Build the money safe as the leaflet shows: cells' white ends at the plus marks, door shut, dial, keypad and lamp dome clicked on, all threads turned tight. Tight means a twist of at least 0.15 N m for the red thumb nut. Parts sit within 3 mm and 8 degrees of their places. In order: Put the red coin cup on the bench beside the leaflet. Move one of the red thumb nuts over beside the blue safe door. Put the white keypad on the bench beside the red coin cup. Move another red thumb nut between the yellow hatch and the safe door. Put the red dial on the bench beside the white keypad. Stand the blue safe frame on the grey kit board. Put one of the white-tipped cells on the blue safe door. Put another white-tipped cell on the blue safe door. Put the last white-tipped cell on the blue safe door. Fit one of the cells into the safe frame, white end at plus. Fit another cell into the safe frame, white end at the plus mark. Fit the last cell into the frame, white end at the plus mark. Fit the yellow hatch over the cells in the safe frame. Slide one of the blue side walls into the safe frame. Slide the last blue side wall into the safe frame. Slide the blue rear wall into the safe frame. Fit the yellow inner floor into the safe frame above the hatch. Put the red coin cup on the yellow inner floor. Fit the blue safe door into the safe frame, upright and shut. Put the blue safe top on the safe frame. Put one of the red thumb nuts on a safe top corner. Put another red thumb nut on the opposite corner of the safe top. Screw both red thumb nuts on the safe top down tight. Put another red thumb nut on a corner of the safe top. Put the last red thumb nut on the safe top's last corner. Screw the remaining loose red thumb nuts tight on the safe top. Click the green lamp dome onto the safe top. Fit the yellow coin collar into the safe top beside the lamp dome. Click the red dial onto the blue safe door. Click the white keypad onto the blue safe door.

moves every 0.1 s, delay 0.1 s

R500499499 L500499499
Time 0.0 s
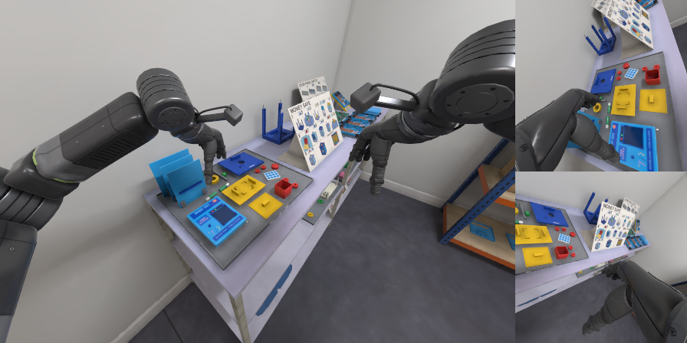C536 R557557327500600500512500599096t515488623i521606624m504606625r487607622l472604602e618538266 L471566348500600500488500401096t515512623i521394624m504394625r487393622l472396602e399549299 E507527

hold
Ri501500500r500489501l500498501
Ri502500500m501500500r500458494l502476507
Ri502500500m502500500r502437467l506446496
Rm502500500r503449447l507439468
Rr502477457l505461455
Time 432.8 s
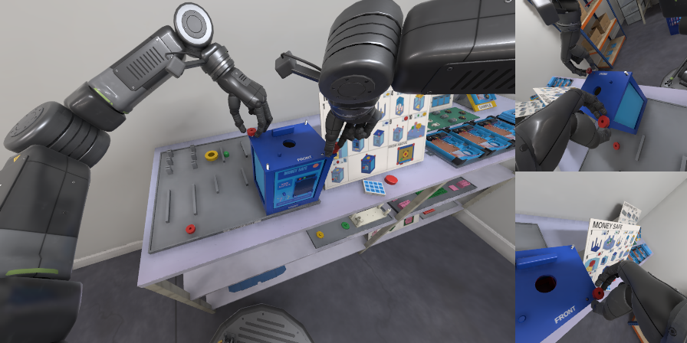C546 R541562328502600501559498581027t515526625i524568625m507568626r490541564l478540559e594506268 L494563348502600502404502528027t515474625i524432625m506432626r490460565l479460558e414542312 E512538

R501498498500443500500 L500498498499443499500l500501501
R501498498500444500500r500499501e536530484 L501498497499444499500e480476485
R501499499499446500500 L501499498499446499500
R501499500499448500500 L501499499499448499500
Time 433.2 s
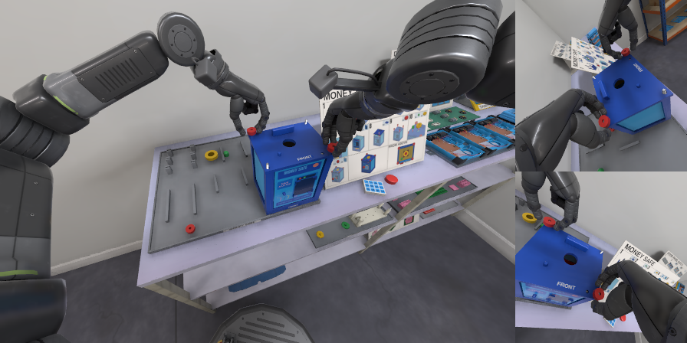C546 R541562327502600500488500599027t515526625i524568625m507568626r490541566l479539560e611517262 L494563348501600500411501455027t515474625i524432625m506432626r490460566l479461559e404536306 E512538

R500500500499449500500e512524500 L500499500499449499500
R500499500499449501500 L500498500500448499500e521475503
R500498499499448501500 L500498499500447500500
R500498499499445500500 L501498498499445500500e541473508
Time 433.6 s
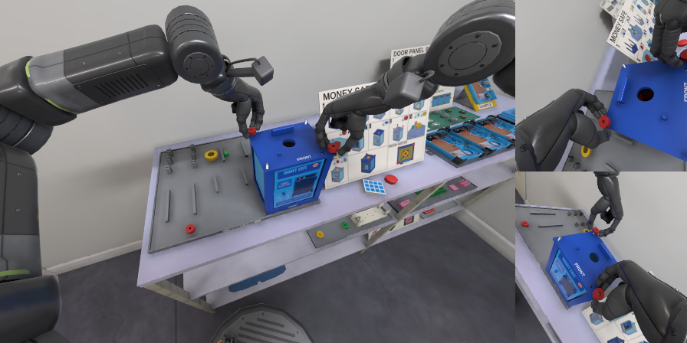C546 R541562328503600500428502569027t515526625i524568625m507568626r490540566l479539560e616526261 L494563348502600500460501408027t515474625i524432625m506432626r490460566l478461559e407527305 E512538

R500500499499441500500 L501500499498441500500e550471507
R500500500499438500500 L500500500498438500500e556470504
R499499499499435500500 L500499499499435501500e563461495
R499499498500449500500 L499498498499450501500e553465490
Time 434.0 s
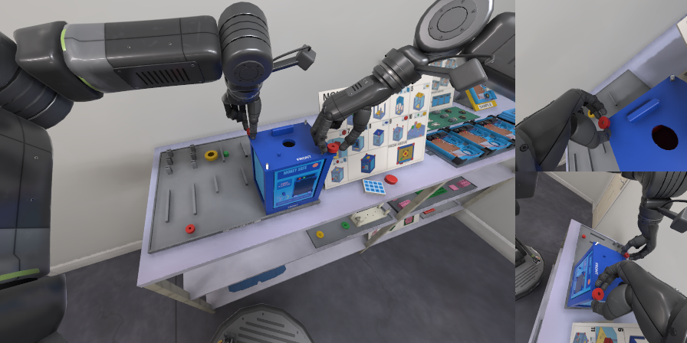C546 R541562328502600500400502499027t515526625i524568625m507568626r490540566l479539560e608535273 L494563348503600500536499407027t515474625i524432625m506432626r490460566l478461559e424516307 E512538

R499499498500473500500 L499496497500473501500
R499499498500492499500
hold
hold
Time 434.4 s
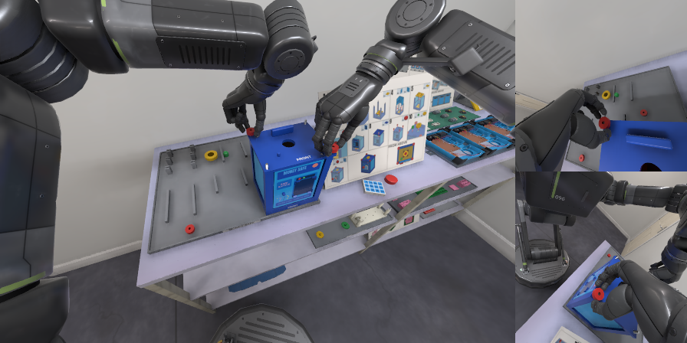C546 R541562327501600501411501454027t515526625i524568625m507568626r490540566l479539560e599536280 L494563347502600501573500432027t515474625i524432625m506432626r490460566l478461559e437507304 E512538

R500499500500501499500t500501500i500497500m500496500 Lt500495500i500502501m500504500
R500499499i500495500m500494500 L500499498500501500500t500494500i500504501m500506500
R500499498500502500500 L499499498500502499500t500497500i500505500
R499499498500506500500t500506499i499499500m500498499 L499499498500506499500t501495499i500502499m500501499
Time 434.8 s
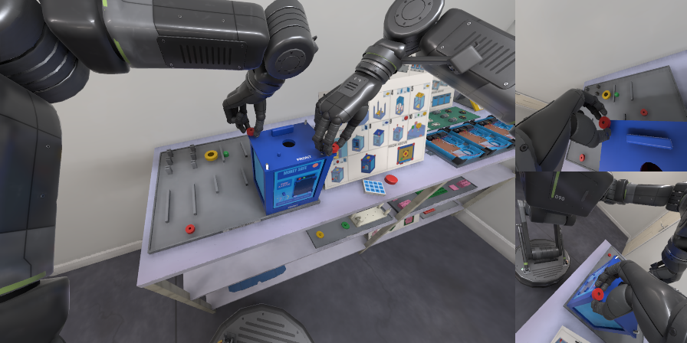C546 R541562327502600501411502455022t515527625i524564625m507563626r490540566l479539560e599536280 L494563347502600501572499431021t515471625i524435626m506436626r490460566l478461559e437507304 E512538

R499499499501525500500t502519495i499494498m499493497r500501498l500500498 L499499499500524500500t501487496i499504498m500504497r500500498l500499498
R499499499501545500500t503528490i498489496m499488494r500500497 L499499499501545500500t501481494i499506498m500506497r500500497l501500497e460506496
R499498498501558500500t502522493i499492497m499490496r500500497l500500497 L498499499501558500500t501479492i499509497m500508496l501499497
R499498498502561501500t502523492i498490497m500488495r500500497e532483463 L498498499501562500500t502473489i498513496m499512495r500500497l501499498
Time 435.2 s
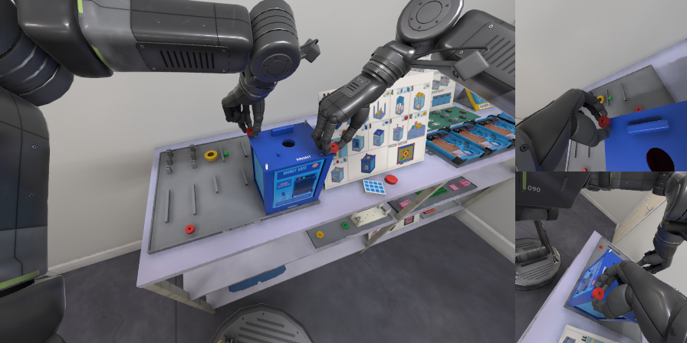C546 R541562327503600501401503484017t515531624i524562625m506563625r490540564l479540558e605536275 L494563347502600500549499413017t516469624i523436625m506437625r490460564l478461558e429508303 E512538

R499498499502559501500t503524491m500487494r500500497l501501498e523475465 L499499499502560500500i498514495r500500497l501499498e448526494
R499498499502556501500t503525490i498490496r500500497l501501498 L500498499502556499500t502473489i498516495m499513495l500500498
R499498499502554501500t503524491m499487494r500500497l500501498e503469479 L500498499501554499500t501474489m500512495r500500497l500500498
R499498499502553501500t503522492i499492497m499488495l500500498 L500499499501553499500t501477491i498514495m500511495l500500498
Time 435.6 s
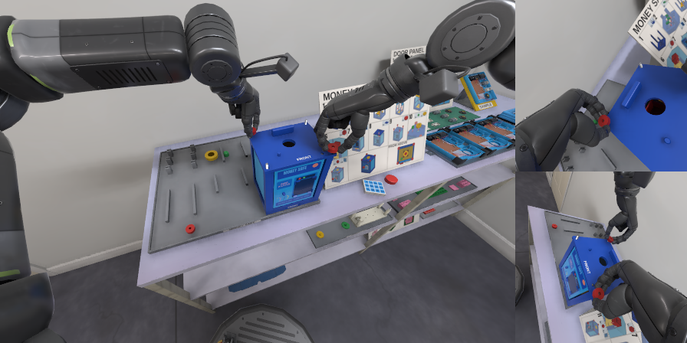C546 R541562327503600500419502559016t514531624i523561625m507562625r490540561l479540555e615527262 L494563347501600500472500404015t516467624i524436625m505438624r490460561l479460555e410517301 E512538

R500498499501552501500t503521493m499489495r500501497l500500498e486465493 L500498499502553499500t500484494i498510497m501507497r500499497l500499498
R500498499501553501500t503520493i499493498l500501498 L500498499502553500500i498509497l500499498e494538512
R500498499501555500500t503519494i499494498m499490496l500501498 L500499499501555500500t500483494r500499498
R499498500502556500500t503518494r500501499 L500499499501556500500r500499499l500499499
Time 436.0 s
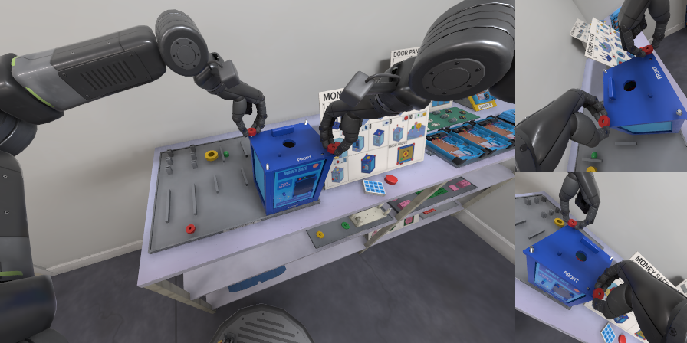C546 R541562327502600500477500597016t514531624i523561624m507563625r490541558l479541553e611515258 L494563347502600500417501445016t515469624i523437625m506438624r490459557l478459552e402529303 E512538

R500498500501558500500t503517495m499490496e452469519 L500499499501558500500t500483495
R500498499501561500500i499494498r499501499 L500499498502561500500t501479493i499511497m500509497r500498499
R500498498501563499500e439474521 L501498498502563500500
R500498498501556499500t501511497i499496499m500494498r500501500e444481517 L501498498501555500500t500487496i499507498m500505498r500499500
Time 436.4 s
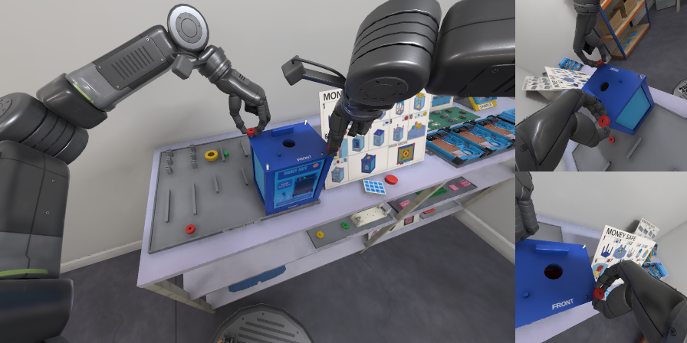C546 R541562328501600501551499586017t515531624i523562625m506563625r490542557l478541551e595503264 L494563347501600500402501519016t515468624i523437625m506438625r490458556l478458551e412538310 E512538

R500498498501534499500t500502500i500499500m500499500r501500500 L501498498500534500500t500498499i499501499m500501499r500501500
R500498498500514500500t500499500i500501500m500501500 Lt500501500i499499500m500499500
Rt500498500i500501500m500501500 Lt500501500i500498500m500499500r500501500
Rt500498499i500502499m500502499 Lt500502500i500498500m500498500
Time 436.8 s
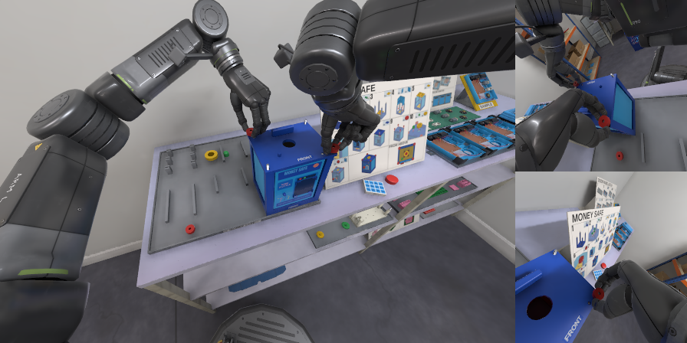C546 R541562327502600501587498550019t514529625i523563625m506564626r491542556l478541551e581498268 L494563347502600500424502565019t515470624i523435625m507437625r490458556l478458551e425539315 E512538

Rt500498500i500502500 Li500498500m500498500
Rt500498500m500502500 Li500499500
Ri500501500m500501500
R501499499500491500500r500500501l500500501 L500499499500491500500
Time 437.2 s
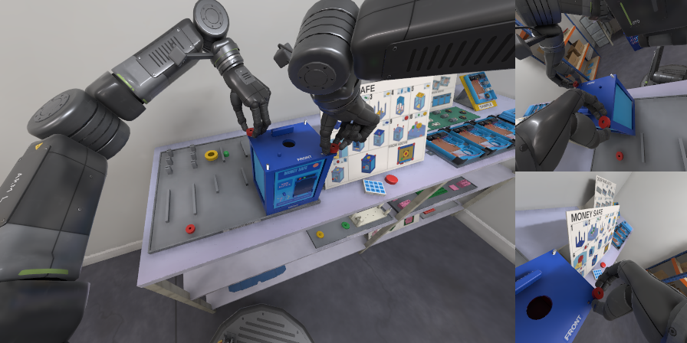C546 R541562327502600501587498550024t514527624i523566625m506566625r491542556l478541551e581498269 L494563347502600500424502565023t515472624i523433625m507435625r490458556l478458551e425539315 E512538

R501499499499468499500r500498503l501498503 L500500499500468500500
R501499498499448499500i500501501r499499506l500498505e546511482 L500499499500448500500t500501500r500500501e453497482
R501499497499439500500l500499504 L500499498499439500500m500499500r500501502l500500503
R501499497499440500500r500500503l500500502e554525480 L501497498499440499500e458483477
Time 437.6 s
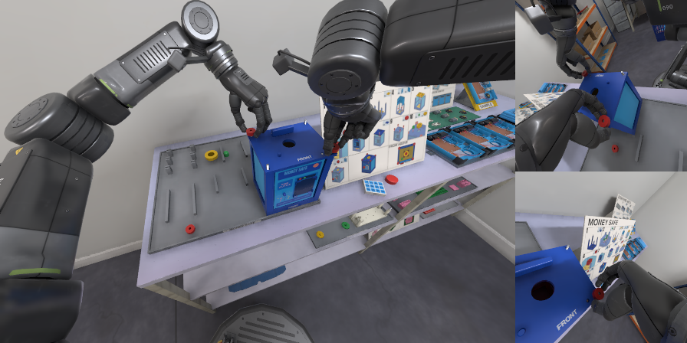C546 R541562327502600500564499577025t514527624i523566625m506567625r491540560l479540554e590500265 L494563347501600500406501534023t515472624i523433625m507434625r490458556l478458551e416539312 E512538

R501499499499444500500r500500502l500500502 L502498498500444499500r500501502
R501499500500447500500r500500502 L501498499500447499500m500499500r499499504l501502503e480454473
R501499500500449500500r500500502l500500502 L500500499500449499500r500499504l500501502
R501499499500450501500t501500500r500500502 L499498499499450499500r500500504l500501502e503456482
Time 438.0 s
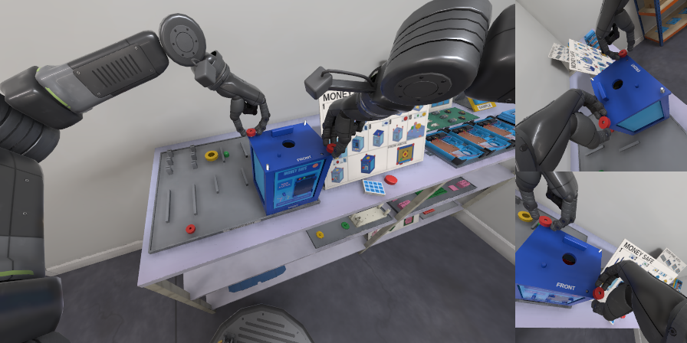C546 R541562328503600500492500600026t514527624i523567626m506567625r490540563l478540557e608511259 L494563347501600500409501459025t515473624i523433625m507433625r490459560l478459555e403530304 E512538

R500498499499450501500r500500502l501500501e519544508 L501499498499450499500i500499500r500500502l500500502
R501499500499449500500 L500498499499448499500r500500502
R501500500499448500500 L500499500499447500500r500500502
R501499500499446500500l500499501 L500499500499446500500l500500501
